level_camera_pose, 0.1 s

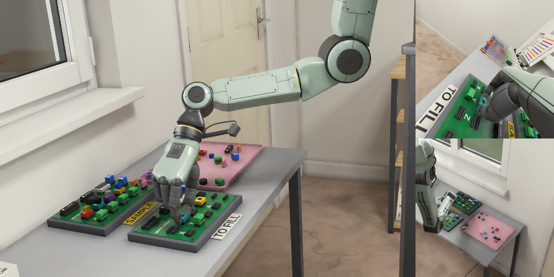R -103 534 1074, -5 100 -3, -48 -5 -88, 8, tips 19 37 148, 21 74 150, 8 54 76, -13 52 67. Camera 576, -3 32 95, 100 9 0
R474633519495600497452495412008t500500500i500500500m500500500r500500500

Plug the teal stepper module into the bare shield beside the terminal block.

R474634519495600497452495412007t501500500i500500501m500499501
